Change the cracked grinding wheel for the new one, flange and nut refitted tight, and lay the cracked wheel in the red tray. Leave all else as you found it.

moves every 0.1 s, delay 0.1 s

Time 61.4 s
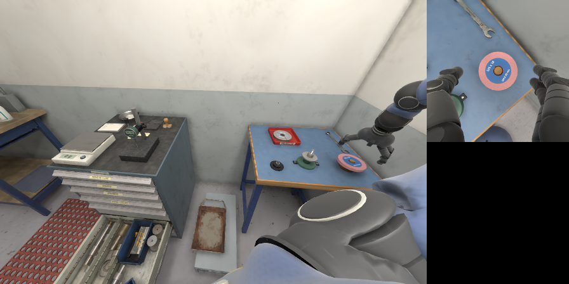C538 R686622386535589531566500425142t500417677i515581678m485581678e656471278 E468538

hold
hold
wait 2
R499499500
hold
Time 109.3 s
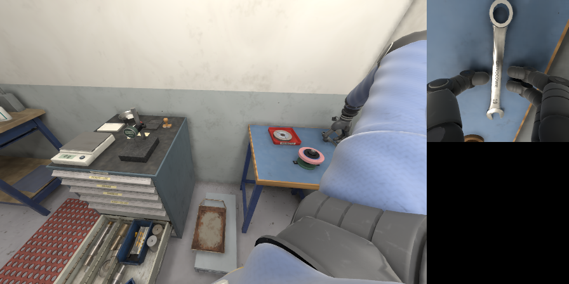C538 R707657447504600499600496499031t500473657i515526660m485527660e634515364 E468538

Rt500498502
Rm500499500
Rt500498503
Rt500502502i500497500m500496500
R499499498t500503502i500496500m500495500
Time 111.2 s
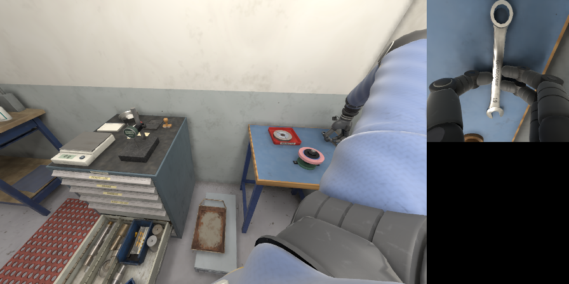C538 R707657447504600499600496500013t500480658i515515660m485515660e634514363 E468538

R499492498t500505498i500496499m500496498
R499487499
R499483499t500506497i500495498m500494497
R499483499
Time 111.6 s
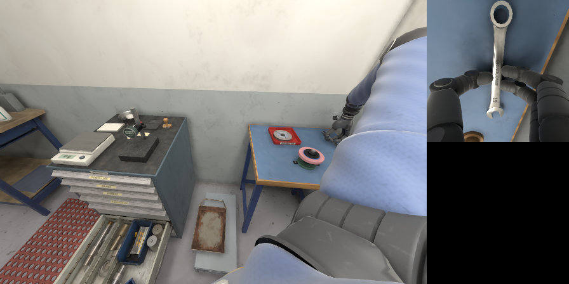C538 R707655447504600500600496500012t500480659i515515660m485515660e634513363 E468538

R499486498t500507496i500494497m500493497
R499491499
R499495499t500508496
hold
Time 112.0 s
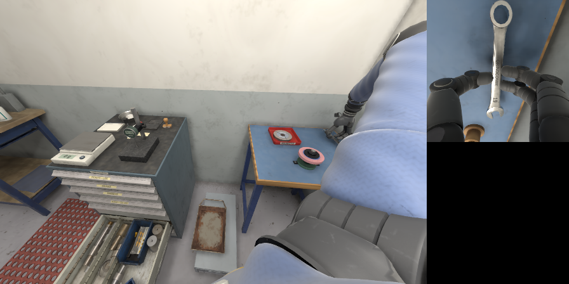C538 R707650447504600500600496500012t500480659i515515660m485515660e633509362 E468538

Rt500509495i500493496m500492496
R499497498
hold
R499497498t500511495i500491496m500491495
R498497498
hold
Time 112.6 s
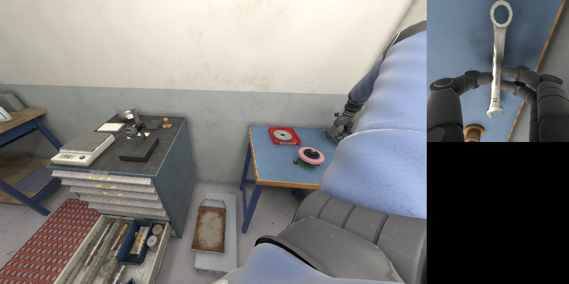C538 R707650447504600499600496500012t500480659i515515660m485515660e633509362 E468538

R499497498t500512493i500490494m500489494
hold
hold
R499489499e504508500
R499480499t500513492i500489493m500488493
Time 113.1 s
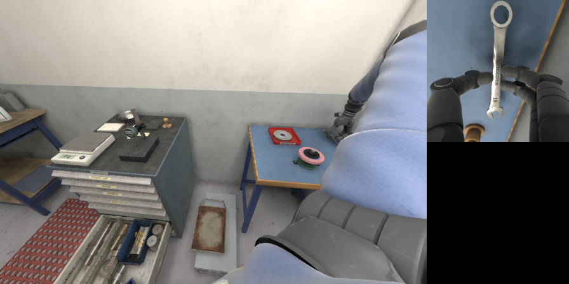C538 R707649446504600499600496500012t500481659i515515661m485515661e633509362 E468538

R499467499
R498460497t500514491i500488493m500487493
R492456495
R484458490500499500500
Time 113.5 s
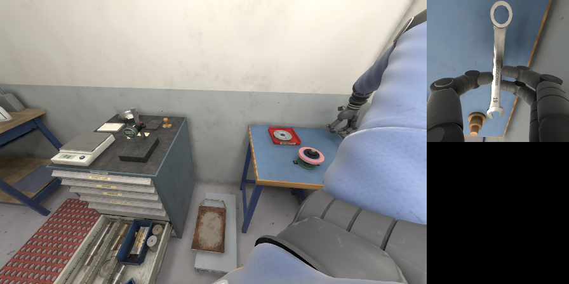C538 R706637446504600500600496500012t500481659i515515661m485515661e632502359 E468538

R473469482500497500500t500516490i500487492m500486492
R464483476499495500500
R459494473499495500500
R458497474499495500500t500517489i500486491m500485491
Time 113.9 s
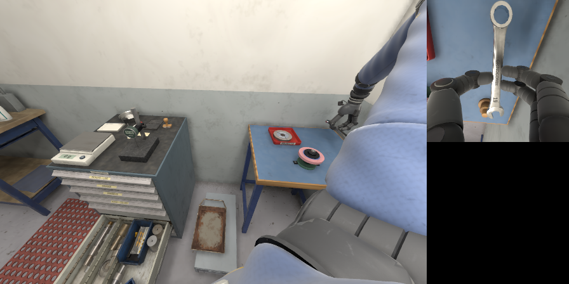C538 R695626439505600500600495505012t500481659i515515661m485515661e626485354 E468538

R458498473500495500500e490478490
R458498473500495500500e491479489
R458498472500495500500t500518489i500484491m500484491
R457497472499495500500
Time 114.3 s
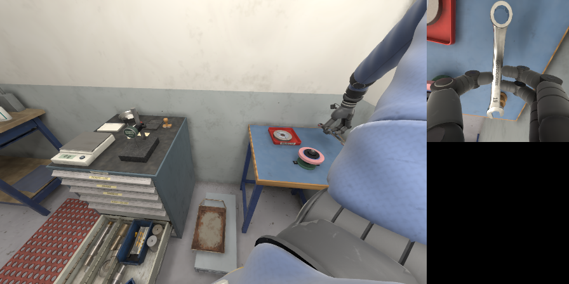C538 R677627428506600501599494512012t500481659i515515661m485515661e620472347 E468538

R458497473499495500500t500519488i500484490m500483490
R457498473499495501500
R458498473499495501500
R460499473499495500500
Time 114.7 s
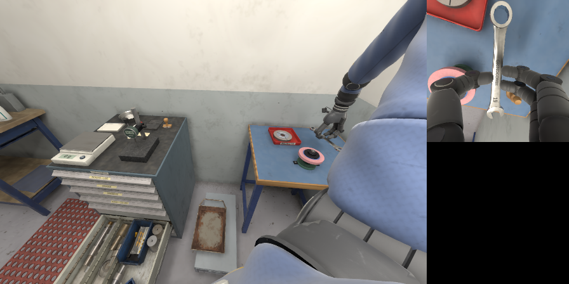C538 R660627418506600501598494519012t500481659i515515661m485515661e613462343 E468538

R465505477500495500500
R472513482
R484516489500498501500
R495514496
